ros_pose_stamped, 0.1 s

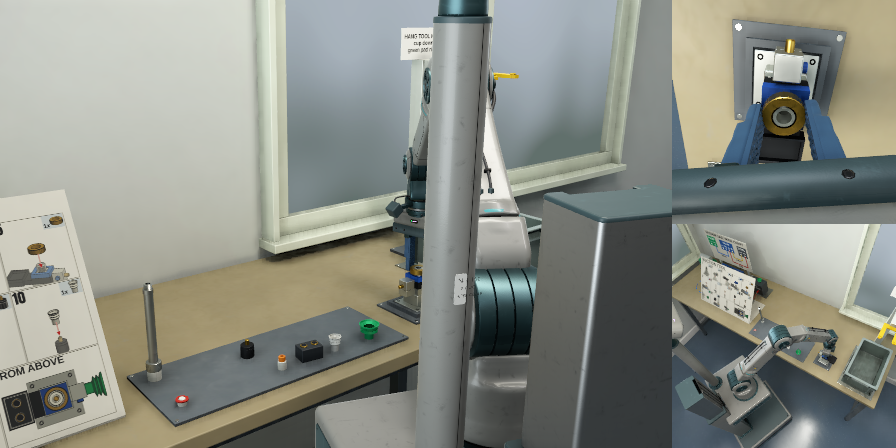R 617 -147 90, 0 0 -100, 86 51 0, 34. Base. Camera -665 463 610, 91 -30 -29, -31 -95 1
pose: {position: {x: 0.6172, y: -0.1467, z: 0.0905}, orientation: {x: -0.493, y: -0.870, z: 0.000, w: 0.001}}
gripper: {position: 0.0343}
base: {forward: 0.0000, left: 0.0000, turn_left: 0.000}

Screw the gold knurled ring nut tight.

pose: {position: {x: 0.6173, y: -0.1476, z: 0.0904}, orientation: {x: -0.692, y: -0.722, z: 0.004, w: -0.001}}
gripper: {position: 0.0001}
